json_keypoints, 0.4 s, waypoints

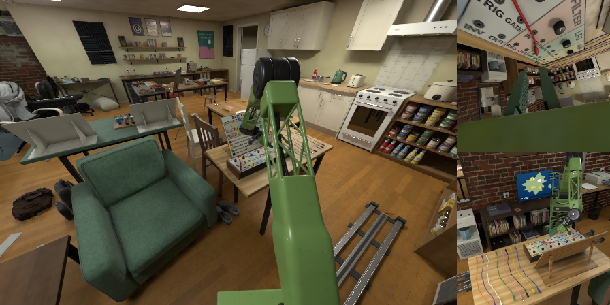R 919 -133 925, 8 -74 -67, 99 11 0, 22. Base. Head -2 35. Camera 27 192 1493, 82 -3 -57, -3 -100 0
{"arm": {"points": [908.8, -44.7, 1005.1, 898.0, -135.6, 924.6, 939.8, -130.8, 924.7]}, "base": [0.0, 0.0, 0.000], "head": [-0.033, 0.606]}

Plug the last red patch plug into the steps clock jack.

{"arm": {"points": [926.1, -83.1, 954.7, 913.7, -181.9, 884.5, 955.6, -178.2, 884.5]}, "head": [-0.035, 0.606]}
